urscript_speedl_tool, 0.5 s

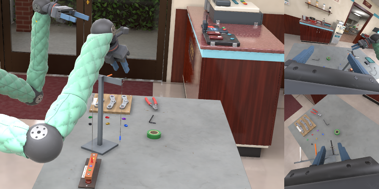R -55 533 1771, 32 81 50, 85 0 -53, 40. L -261 419 2144, 90 18 -39, -38 -9 -92, 110. Camera 1684, 2 34 94, 100 -5 0

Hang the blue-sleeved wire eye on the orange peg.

speedl(in_tool([-0.027, -0.002, 0.051, 0.00, 0.00, 0.00]), a=5) # right
rq_move(163) # right
speedl(in_tool([0.000, 0.000, 0.000, 0.00, 0.00, 0.00]), a=5) # left
rq_move(0) # left
